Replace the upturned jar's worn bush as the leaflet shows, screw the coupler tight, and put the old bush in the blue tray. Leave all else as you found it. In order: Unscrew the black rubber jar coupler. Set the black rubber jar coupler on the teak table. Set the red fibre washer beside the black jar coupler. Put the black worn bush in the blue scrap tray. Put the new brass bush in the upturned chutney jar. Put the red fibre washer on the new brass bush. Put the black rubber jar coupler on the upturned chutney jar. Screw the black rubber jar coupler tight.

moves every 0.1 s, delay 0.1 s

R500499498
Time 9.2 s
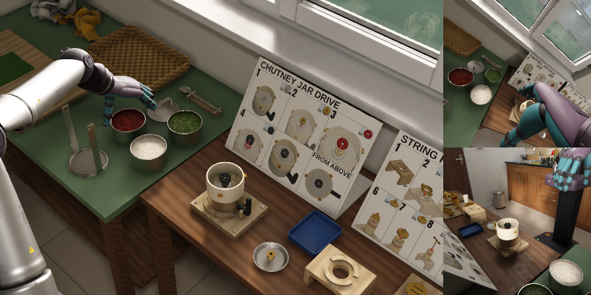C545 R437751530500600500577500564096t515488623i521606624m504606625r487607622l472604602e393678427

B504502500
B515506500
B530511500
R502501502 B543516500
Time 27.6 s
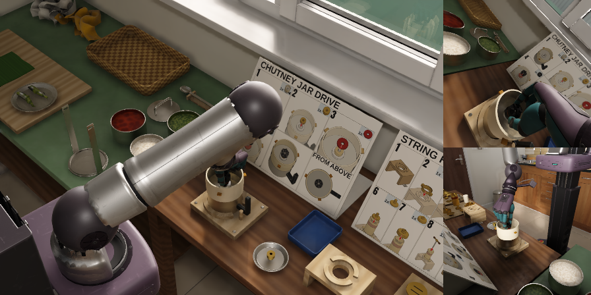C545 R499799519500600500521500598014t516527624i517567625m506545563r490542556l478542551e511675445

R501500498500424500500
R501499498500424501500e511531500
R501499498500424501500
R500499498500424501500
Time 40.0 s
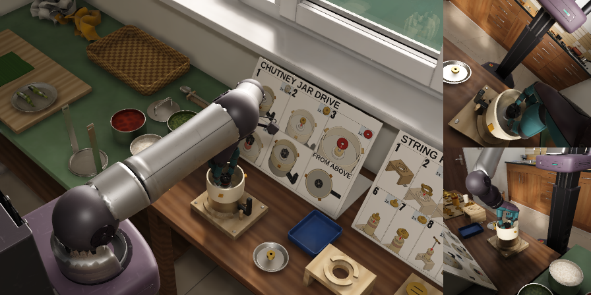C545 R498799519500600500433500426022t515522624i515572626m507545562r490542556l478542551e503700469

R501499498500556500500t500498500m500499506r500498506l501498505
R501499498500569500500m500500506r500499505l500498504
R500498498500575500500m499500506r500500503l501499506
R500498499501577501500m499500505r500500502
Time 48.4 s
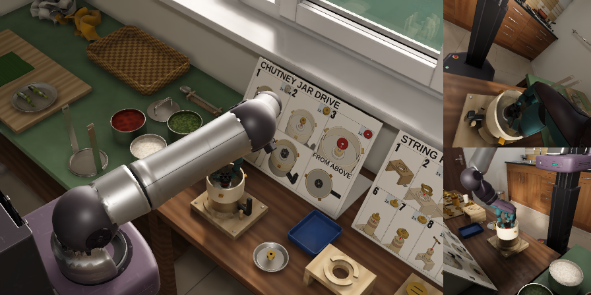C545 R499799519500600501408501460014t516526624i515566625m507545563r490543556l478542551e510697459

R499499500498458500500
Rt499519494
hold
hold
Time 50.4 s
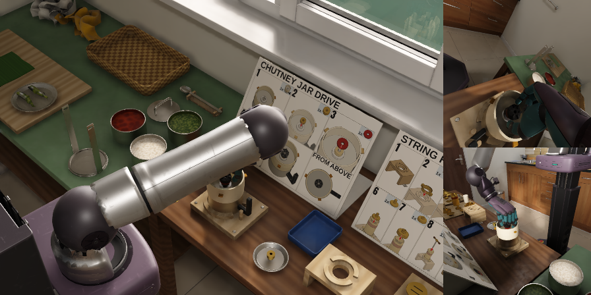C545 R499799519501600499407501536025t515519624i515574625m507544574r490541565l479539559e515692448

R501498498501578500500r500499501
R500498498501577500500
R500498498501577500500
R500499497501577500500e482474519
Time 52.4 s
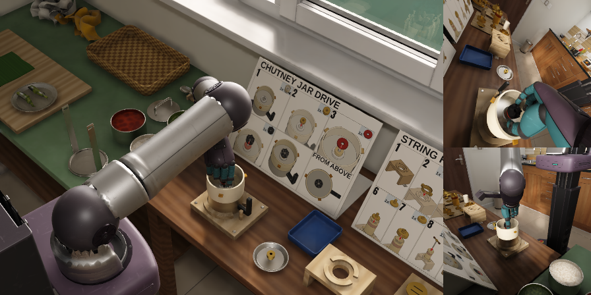C545 R499798519500600500516500401024t515520624i515574625m507544574r490540566l478539560e499697473

R500499499500577500500
R500499500500577501500
R501499500500577501500
R501499500500573501500
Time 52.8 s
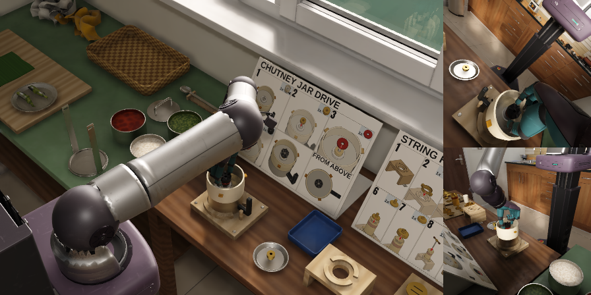C545 R498798519501600500438500421024t515520624i515574625m507544574r490540566l478539560e505704467

R501498499500554501500e526506462
R500498499
hold
R499499499501504500500
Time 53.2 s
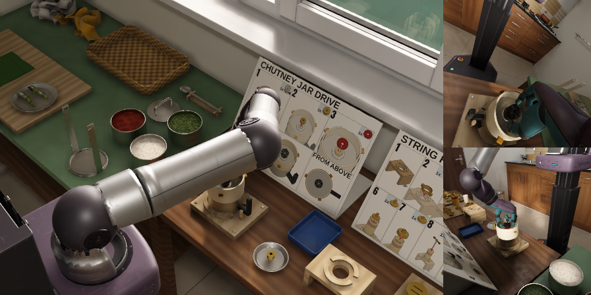C545 R499798519500600499406500466024t515520624i515574625m507544574r490540566l478539560e513706455

hold
R500500499
Rt500505500i500496500
hold
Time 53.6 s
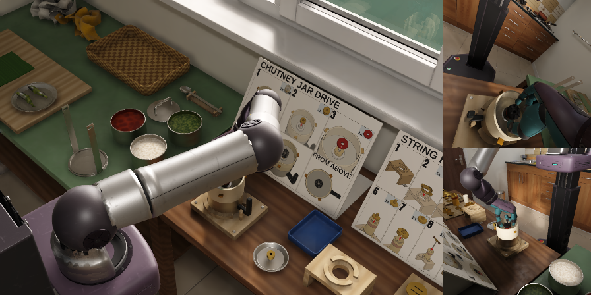C545 R499798519500600500405500468024t515520624i515574625m507544574r490540566l478539560e514706454

Ri500495500
Rt500504500i500495500
Rt500499500i500495500
Ri500498500
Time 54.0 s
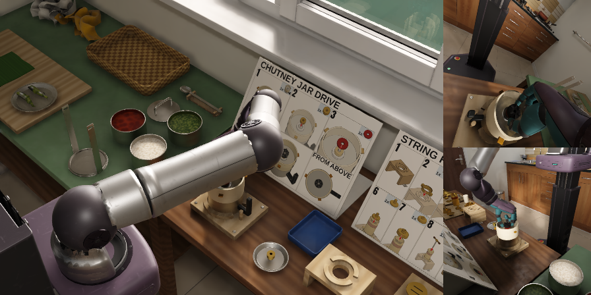C545 R499798519500600500405500468017t515524625i515568625m507544574r490540566l478539560e514706454

Rt500507498i501494498m500500499r500500499l500500499
R500499499t501516496i502486496m500500497r500500497l501500498
R500499499500498500500t502521495i503481494l501501497
R500499499500491500500m500500497r500500497
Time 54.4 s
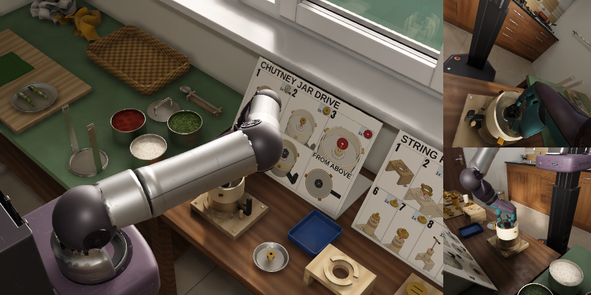C545 R499798519500600500405500468015t515526624i515566625m507544572r490540564l479539558e514706454

R499499499500479500500t501519495m500500497r500500497l501500497
R499499499500461500500m500500497r500500497l500500498
R499499499500445500500m500500497r500500497l500500498
R499499499500435500500m500500497r500500497l500500498
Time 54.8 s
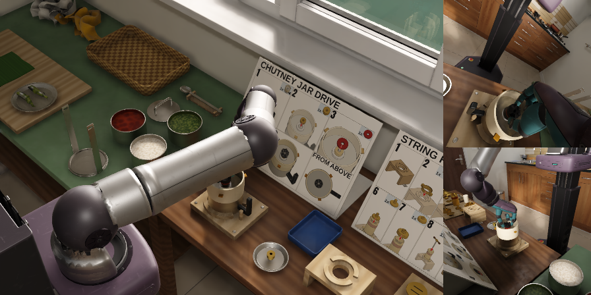C545 R499798519500600500416500445014t516526624i516567625m507544568r490540561l479539555e512707458

R500499499500430500500
R500499499500427500500i503481494m500500497r500501498l500501498
R500499499500426499500
R500499499499426499500
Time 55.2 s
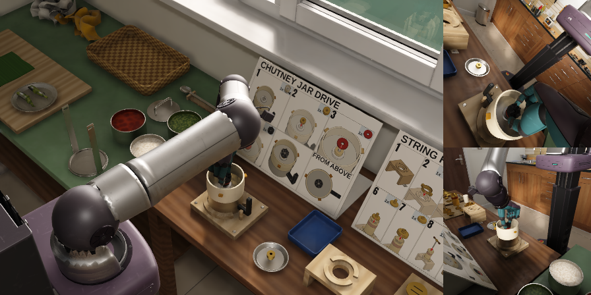C545 R498798519499600501476501403014t516527624i516567625m507544565r490541558l479540552e504705469

R500499499500426499500m500501498r499501499l500501499
R501499499500426499500
R500499499500426500500
R500499499500426500500t502518495r500501499l500501499
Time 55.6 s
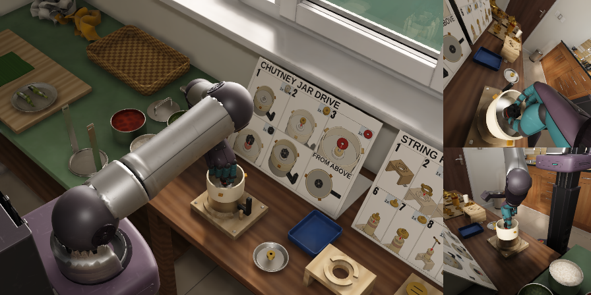C545 R499798519500600500553501415014t515527624i517567625m507545563r490542557l478541551e500697472

R500499499500427500500
R500499499500427499500
R499499499500427499500
R499499499500427500500
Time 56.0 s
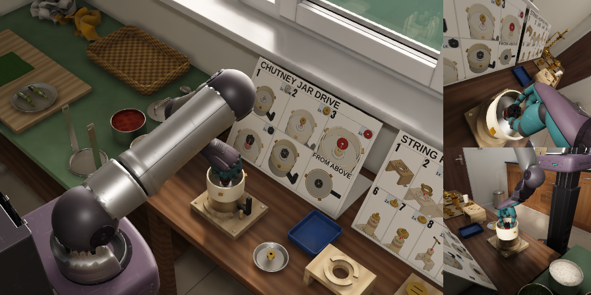C545 R499798519500600500598500479014t514527624i517567625m507545562r490542556l478542551e501686467

R499499499500427500500t504518495r500501500e515474464
R498500498500427500500
R498500498501427500500
R498500498501427500500e521489455
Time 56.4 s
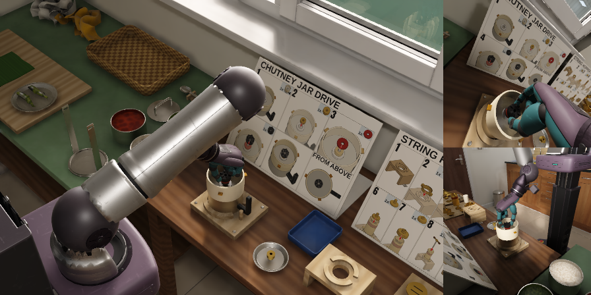C545 R499798519500600500584500555015t516526624i517566625m507545562r490543556l478542551e504676458

R498500498500427501500
R498500498500426500500
R499500498500426500500
R499500497501426500500
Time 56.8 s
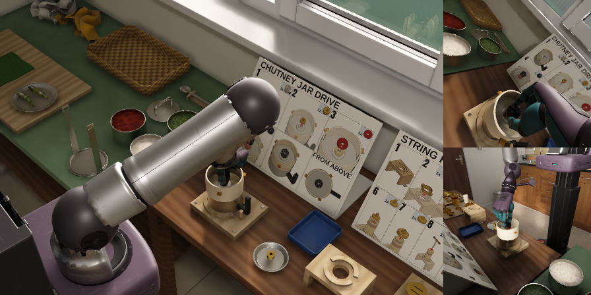C545 R499798519500600500519500598015t516526624i517566625m507545562r490543556l478542551e510673445

R499500497500427501500e518528483
R500500497500427501500
R499500498500427501500
R499499498500427501500
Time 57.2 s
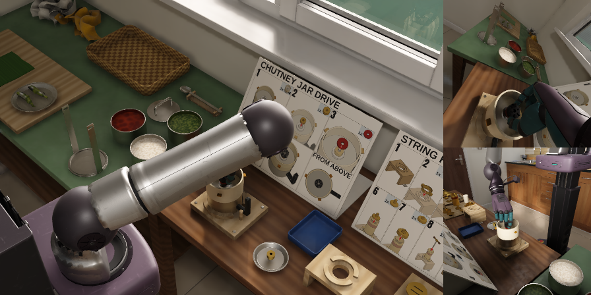C545 R499798519501600500443501582015t517526624i517566625m507545562r490543556l478542551e515680439

R499499497500427501500
R499499497499427501500
R499498498499431500500
R499495498499449500500
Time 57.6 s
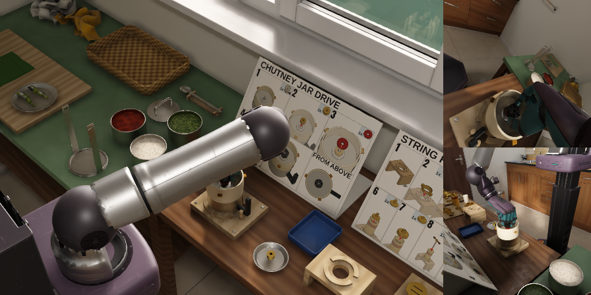C545 R499798519500600501401500517015t516526624i517566625m507545562r490543556l478542551e515691447

R500491498
R500491498
hold
hold
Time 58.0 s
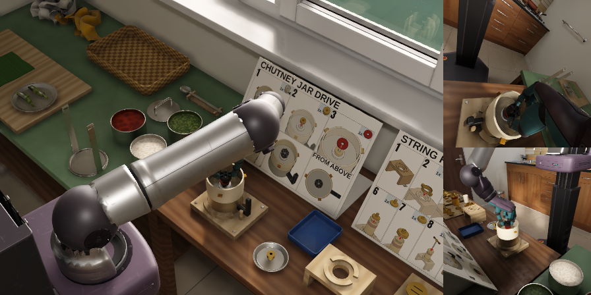C545 R499796519500600501402500482015t517526624i517566625m507545562r490543556l478542551e511695456

hold
hold
R499499499
hold
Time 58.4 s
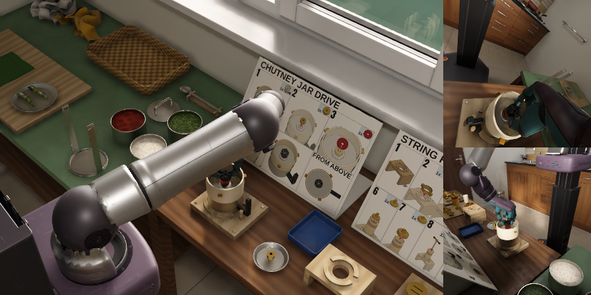C545 R499796519500600500402500482015t517526624i517566625m507545562r490543556l478542551e511694456

hold
R499488499500510500500
R497478500500521500500
R485471505500537500500
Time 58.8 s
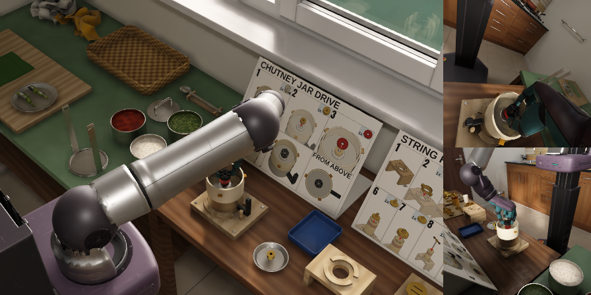C545 R499795519500600500401500486015t517526624i517566625m507545562r490543556l478542551e511694456

R470472510500548500500
R452480517500555501500e494455481
R440489522500558501500e487457493
R433498524500559501500
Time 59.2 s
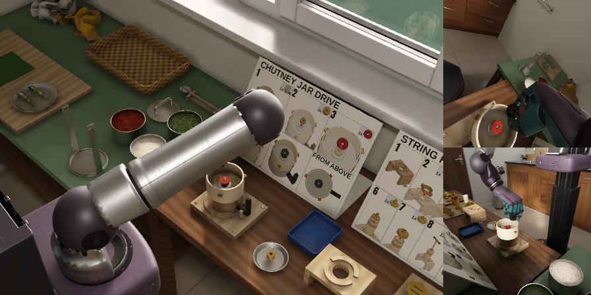C545 R489787523500600500406500535015t517526624i517566625m507545562r490543556l478542551e512682448

R432507524500561500500
R440522521501562500500t503519494i501482494
R452538516501561500500
R469555509501557499500
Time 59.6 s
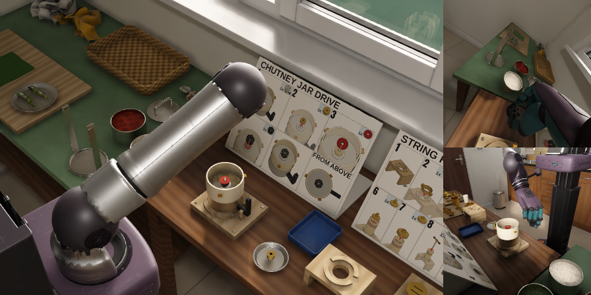C545 R469790531499600499447501585015t518526624i516566625m507545562r490543556l478542551e504671453

R484566503501551499500e488549545
R494570499501546499500e495563538
R499568497500540499500t499518495e497568531
R500556497500531499500e497559523
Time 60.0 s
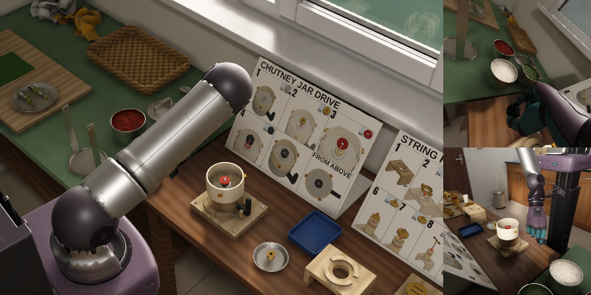C545 R463810533499600500500500600014t519527624i515566625m507545562r490543556l478542551e499682467

R499542497500521498500
R499529498
R499521498500505499500
R500517498
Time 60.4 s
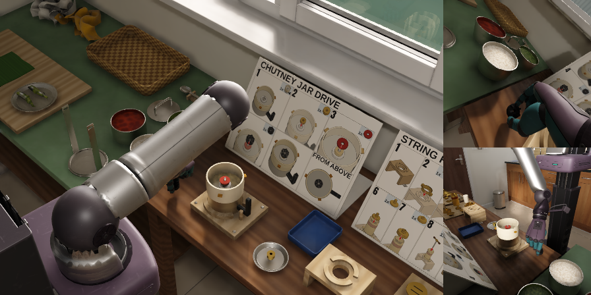C545 R463823533500600500523500597015t518526624i515566625m507545562r490543556l478542551e498697474

R500514498
R500509499
Rt499519494
hold
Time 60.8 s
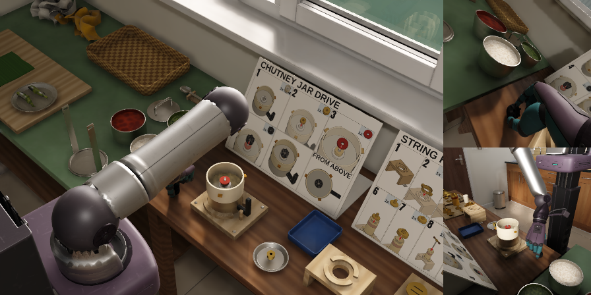C545 R463827533500600500524500597015t518526624i515566625m507545562r490543556l478542551e498702474

hold
Rt499510498i501491498
Rt501500500i500500501
Rt500498500i500502500
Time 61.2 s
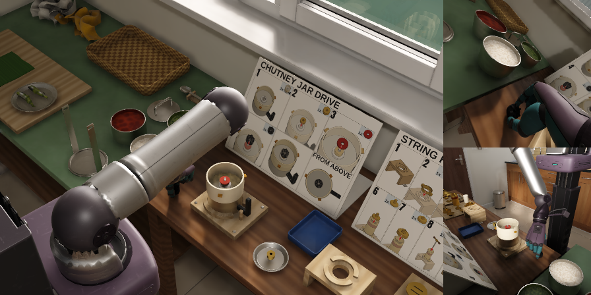C545 R463827533500600500524500597015t517525624i515566625m507545562r490543556l478542551e498702475

Rt500496500i500504500
Rt500498500
hold
Rt500498500i500504500
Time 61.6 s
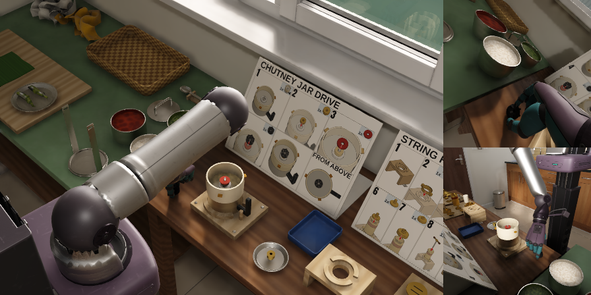C545 R463827533500600500524500597019t518523624i515568625m507545562r490543556l478542551e498702475

hold
Rt500497500
Ri500503501
R500498498i499503501
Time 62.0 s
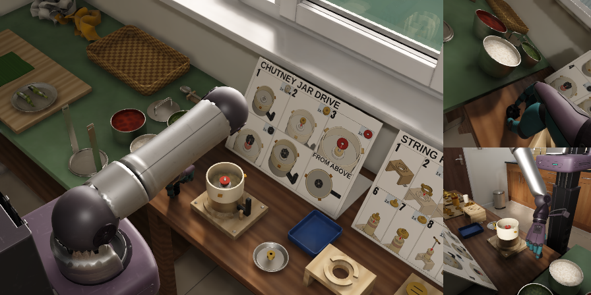C545 R463827533500600500524500597020t518523624i515569624m507545562r490543556l478542551e498702475

R500492498t500497501i499504501
R500482498500501500500
R500470498500503500500t499500500i500501500m500499503r500499502l500499501
R499456499500505500500m500498507r500500504l501497503e495461496
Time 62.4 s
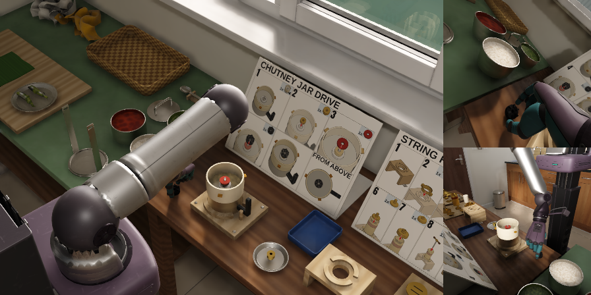C545 R463824533500600500525500597024t518520624i514573625m507545562r490543556l478542551e498700474

R499443499500508500500t498501500m500499509r500499505l500499504e492448493
R501433499500510500500r500499503l500500505e488438489
R503427497500512500500m499501504r500497504l501499505e482431486
R512430493500514500500r500498504e483432480
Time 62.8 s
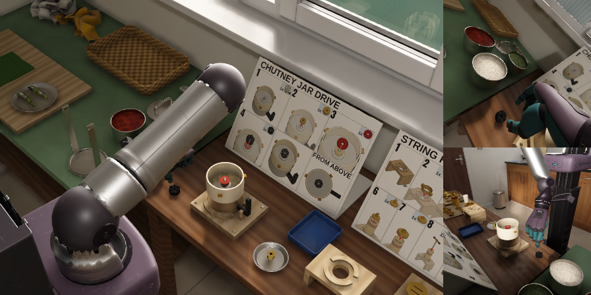C545 R463807533500600500533500594023t516521624i515573625m507543572r490542561l478540556e496686472

R526437488500517500500m500500502l501499503e487438473
R543452481500520500500r500500502e496452468
R556470476500521500500r500500502e505467467
R564485472500521500500e511481469
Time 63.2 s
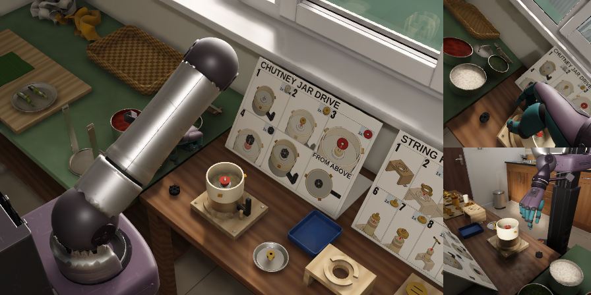C545 R472788530500600500550500587023t516521624i515573625m506543574r490540565l479539559e492666465

R568494471500521500500e514489471
R563502474499519500500e516498477
R550512479500515500500e517508486
R534520485500510500500e516517495
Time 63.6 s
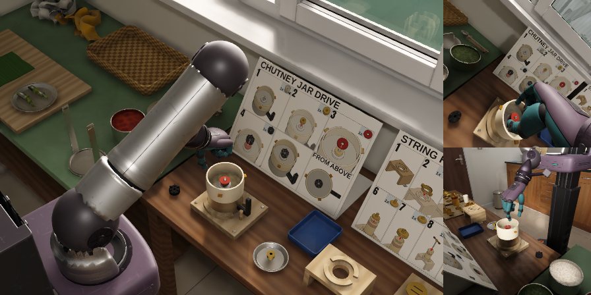C545 R492786521500600500568500574023t516521624i515573625m507543574r490540566l479539560e496661455

R519524491e514521502
R508523495e512522505
R502523498500501499500e510523508
R500522498e509523507
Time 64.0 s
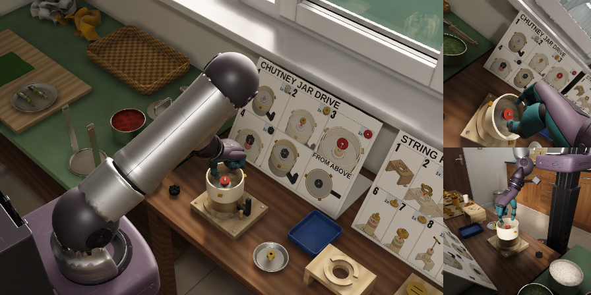C545 R499794519499600500572500569023t516521624i515573625m507543574r490540566l479539560e501666454

R500522499
R500517499
R500511499
hold
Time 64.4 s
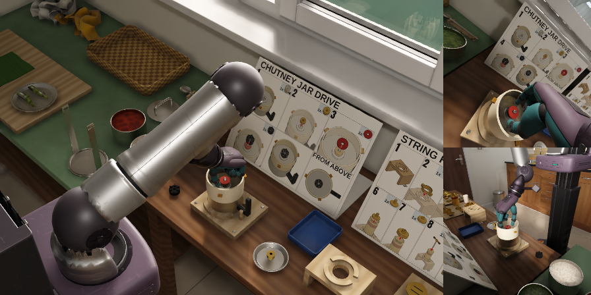C545 R499800519500600500572500569023t516521624i515573625m507543574r490540566l479539560e503673456

hold
hold
hold
hold
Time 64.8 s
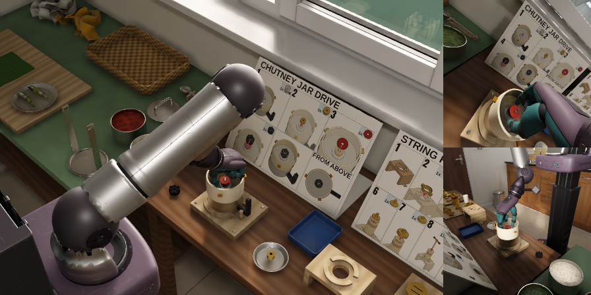C545 R499801519500600500572500569023t516521624i515573625m507543574r490540566l479539560e504674457

hold
Rt499505500i500496500
hold
Rt499505500i500496500
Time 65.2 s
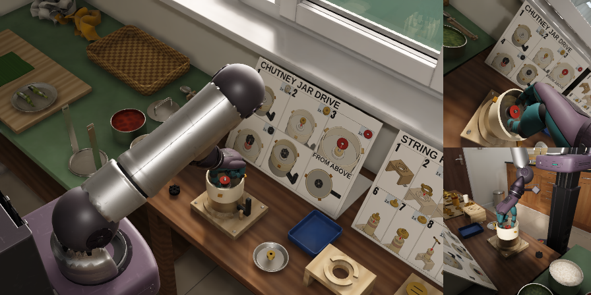C545 R499801519500600500572500569019t515523624i515571625m507543574r490540566l479539560e504674457

Rt500505500i500496500
Rt500504500i500496500
Rt500502500i500496500
Rt500502499i500498499
